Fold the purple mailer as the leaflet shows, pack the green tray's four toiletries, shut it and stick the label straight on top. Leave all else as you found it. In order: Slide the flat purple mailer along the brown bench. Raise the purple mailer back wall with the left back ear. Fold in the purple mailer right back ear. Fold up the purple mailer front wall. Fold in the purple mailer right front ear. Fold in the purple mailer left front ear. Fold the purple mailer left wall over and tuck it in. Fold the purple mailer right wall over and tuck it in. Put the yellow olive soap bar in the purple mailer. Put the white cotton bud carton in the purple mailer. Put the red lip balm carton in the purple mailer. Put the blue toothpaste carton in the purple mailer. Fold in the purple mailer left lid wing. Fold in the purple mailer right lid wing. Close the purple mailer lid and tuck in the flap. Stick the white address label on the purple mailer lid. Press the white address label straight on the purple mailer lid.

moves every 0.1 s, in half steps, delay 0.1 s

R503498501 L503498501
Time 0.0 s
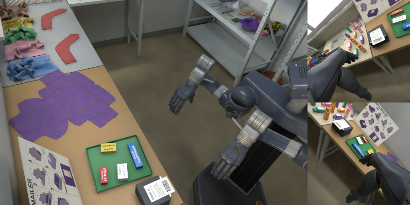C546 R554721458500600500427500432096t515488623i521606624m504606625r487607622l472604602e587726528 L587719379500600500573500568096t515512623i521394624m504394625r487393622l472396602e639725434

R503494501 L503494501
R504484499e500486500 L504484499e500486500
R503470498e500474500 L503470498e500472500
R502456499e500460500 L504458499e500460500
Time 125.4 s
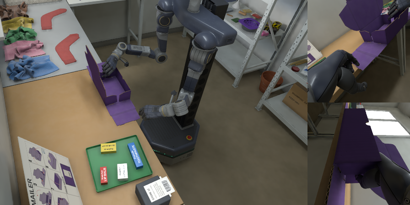C546 R438760553427550453532463413000t516548620i523559621m506544575r490540566l479539560e534764624 L513766472472590533595531494034t515486624i515419625m506456574r490460566l479461560e570762516

L496556483519512511500
L484552498515508509500
L481544508512506507500
L480526518
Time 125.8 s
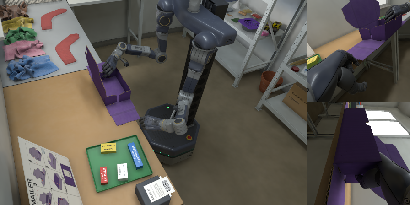C546 R438760553427550452532463413000t516548620i523559621m506544575r490540566l479539560e534764624 L509776472469584545592539492034t515486624i515419625m506456574r490460566l479461559e569762514

L483508525501500502500
L484492527
L489476519
L490464514500506500500
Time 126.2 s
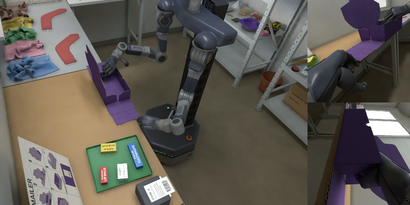C546 R438760554427550453532464413000t516548620i523559621m506544575r490540566l479539560e533764624 L508775475467583545592540493032t515486624i514423625m506456574r490460566l479461559e570762517

R502512499 L487456513498512501500i501496501
L480454513496522505500
L468454514494532509500i501495501
L461456514498534511500i501494500
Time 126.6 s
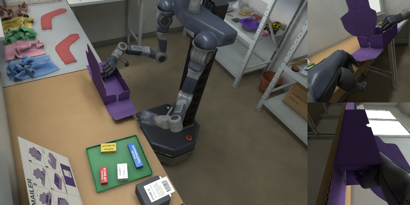C546 R438760554427550453532464412000t516548620i523559621m506544575r490540566l479539560e533764624 L504765476470583547588544480032t515486624i514422625m506456574r490460566l479461559e565760510

L461462514500532512500i501494500
L473476510500524507500e483484466
R503510501 L488490508i501496500
L498496504
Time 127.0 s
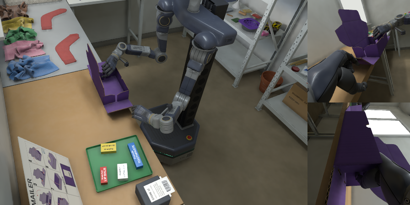C546 R438760554428551453531464412000t516548620i523560621m506544575r490540566l479539560e534764624 L498760477473581552580549466034t515486624i515418626m506456574r490460566l479461559e561757503

L499496503500500500500
Li500499500
Li499500500
L498498501t500497500i499502500
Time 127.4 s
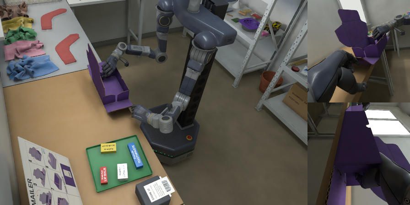C546 R438760554427550453531464412000t516548620i523560621m506544575r490540566l479539560e534764624 L498759478473581552580549466034t515486624i516418626m506456574r490460566l479461559e561757503

L484488508499508506500t500489500i499511500
L465474516499518513500i500512500e492488477
L450464523499526517500t501496500i501504500r500499499e490482463
L444460527500528522500t501488498i501511498m500500497r500500497l500499498e479476461
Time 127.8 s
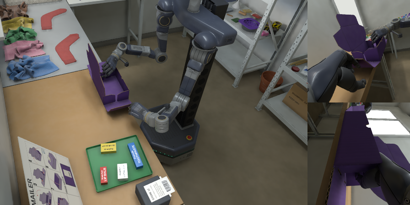C546 R438760554427550453531464412000t516548620i523560621m506544575r490540566l479539560e534764624 L492754480473579555572555457019t515477624i515430626m506456574r490460566l479461559e559754499

L442458536499530524500t502481495i502518495l501500497e471476471
L445460543496528524500t502479494i502519494m500500497r500500497l501500497e472478475
L451466549498524523500t499508502i498491502m500500502r500500502l500500502e474482486
L454476554500522522500i497481505r500500502l500500502
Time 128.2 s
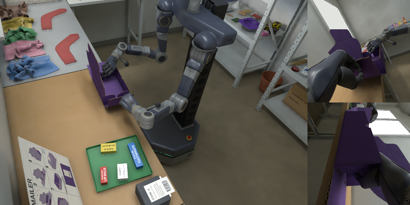C546 R438760554427551453531464412000t516548620i523560621m506544575r490540566l479539560e534764624 L478745490471574561548566442003t516466622i516440623m506457572r490460565l479461558e553750493

L458490553500518519500i497479505
L465502549501514516500i498487502m500500501r500500501l500500501
L474510544502510513500i499492500
L479514538503506508500i499496500
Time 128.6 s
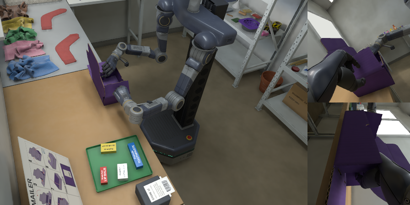C546 R438760554428551453531464412000t516548620i523560621m506544575r490540566l479539560e534764624 L471746501470570564534571438021t515476624i514423626m506456574r490460566l479461559e549749495

L488512522502502503500i500499500
Li500502500
Li500504500
L501500502500500500500i500506500
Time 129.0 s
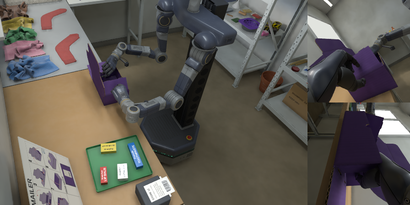C546 R438760554427551453531464412000t516548620i523560621m506544575r490540566l479539560e534764624 L470747502469569565533572439021t515476624i514424626m506457574r490460566l479461559e548749497

Li500506499
Li500506499
Li501504499
Li501503500
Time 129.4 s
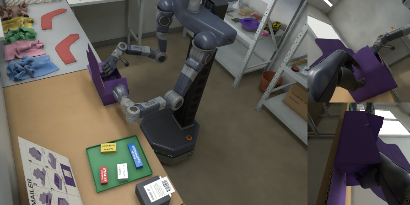C546 R438760554427550453531464412000t516548620i523560621m506544575r490540566l479539560e534764624 L470747502469569565533572439017t515476624i515431625m506457574r490460566l479461559e548749497

hold
hold
L497508509
L493516519
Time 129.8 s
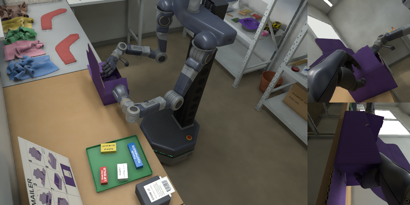C546 R438760554427550453531464412000t516548620i523559621m506544575r490540566l479539560e534764624 L470747503469569565533572439017t515476624i515432625m506457574r490460566l479461559e548749497

L491518523497500499500
L491518523493500497500
L493514519486500493500
L493508514476502489500i499499500
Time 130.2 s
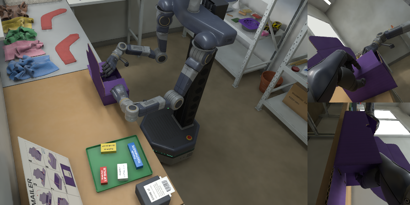C546 R438760554428551453531464412000t516548620i523559621m506544575r490540566l479539560e534764624 L468750506471575560535567434016t515476624i515432625m506457574r490460566l479461559e549750499

L493506514463502484500
L493508514455500479500
L493510514451500477500i500499500
L493512514451500477500
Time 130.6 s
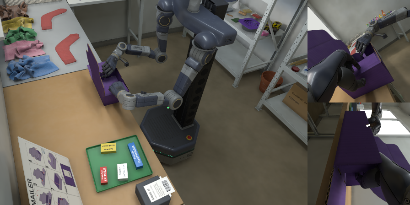C546 R438760554428551453531464412000t516548620i523559621m506544575r490540566l479539560e533764624 L467752508483591537542541419017t515476624i515431625m506456574r490460566l479461559e546747496

L494514513451500477500
L498516511451500477500
L498518508451500477500
L497522507452500478500
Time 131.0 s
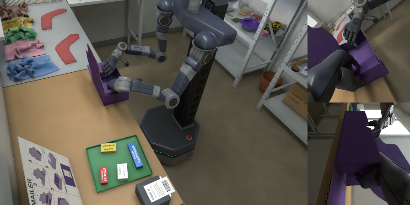C546 R438761554428551453531464412000t516548620i523559621m506544575r490540566l479539560e534764624 L467756509501600498545498411018t515476624i515430625m506456574r490460566l479461559e540743494

L497524507452500478500
L499522506455500479500i500502500
L499518506462500482500
L499514503470500486500
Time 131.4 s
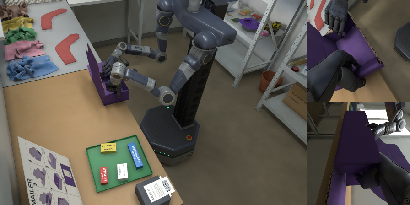C546 R438761554428551453531464412000t516548620i523559621m506544575r490540566l479539560e534764624 L467760509514594470543467416017t515476624i515430625m506456574r490460566l479461559e534738495

L500508500483500492500e491488497
hold
hold
L503496498508500505500t501494499i501505500
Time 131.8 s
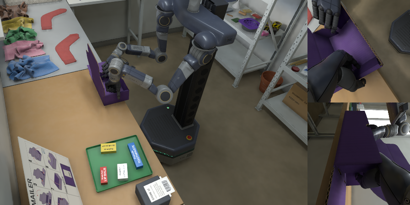C546 R438760554427551453531464412000t516548620i523559621m506544575r490540566l479539560e534764624 L467760509517592464542460418018t515476624i515430625m506456574r490460566l479461559e532736494

L504490495513500506500t501492499i501507499m500500499r500499498l500500499
L505492492510500505500i501508499m500500498l500500498
L503496493t500495499i501508498m500500497r500500498
L504496495i501508498r500500498
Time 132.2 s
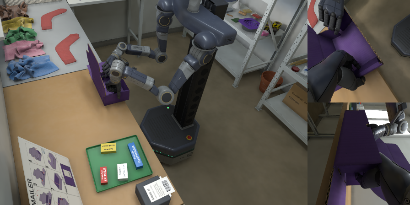C546 R438760554428550453531464412000t516548620i523559621m506544575r490540566l479539560e534764624 L467759508514594469543466416011t516470624i516431625m506456572r490460564l478461558e534738494

L503496493i501509498l501500499
L503496493
L503498493
L503498493
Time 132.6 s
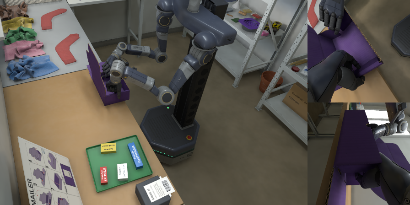C546 R438760554428550453531463412000t516548620i523559621m506544575r490540566l479539560e534764624 L468759508514594469543466416010t516469623i516431625m506457571r490460563l479461557e534738493

L503498493
hold
hold
L502500499500500500500
hold
hold
hold
L502500499
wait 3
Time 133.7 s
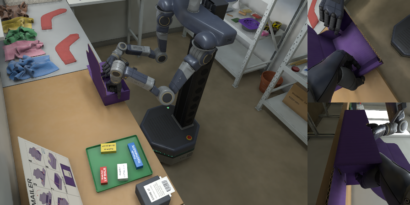C546 R438760554428551453531464412000t516548620i523559621m506544575r490540566l479539560e534764624 L468759508514594470543466416010t516469623i516432625m506457571r490460563l479461557e535738493

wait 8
L497506502492500495500t500499500i500506499
L493512504486500493500i500502500
Lt500500499i500498500
L497508499494498499500t500499499
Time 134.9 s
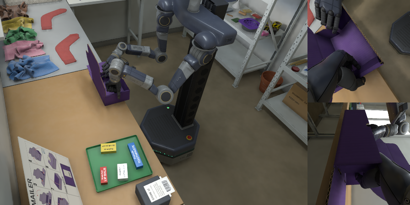C546 R438760554428551453531464412000t516548620i523559621m506544575r490540566l479539560e534764624 L467760508517592464542460418014t516473624i516431625m506457571r490460563l479461557e533736494

Li500498500
L500504500
Lt499502501m500500503r500500503l500500503
Lt500498500i500505499r500500502l500500502
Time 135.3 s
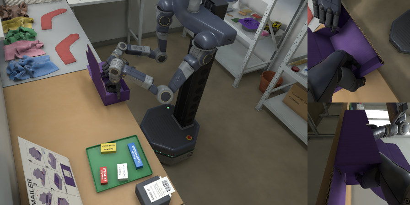C546 R438760554428551453531464412000t516548620i523559621m506544575r490540566l479539560e534764624 L467760508517591463542459419015t516473624i516430625m506457571r490460564l479461558e533737494

Lt500492499i500509498m500500499r500500499l500500499
Lt501488498i501511498m500500497r500500497
Lt501487497i502513497m500500497r500500497l501500497
L501496502507500503500t502479493i503522493m500500497r500500497l501499498
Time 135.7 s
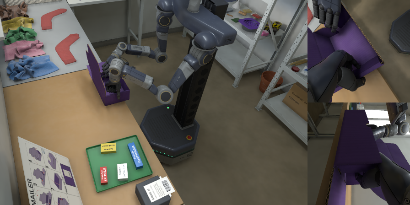C546 R438760554428551453531464412000t516548620i523559621m506544575r490540566l479539560e534764624 L467760508517592464542460419011t516470623i516432625m506457570r490460562l479461556e533737494

L504492502513500506500t502473490i504529489m500500497r500500497l501499498
L504490499t502474490i504528489m500500497l500500498
L503494498t503472489i505527490m500500497r500499497l500500498
L502496499t503472488m500500497l500500498
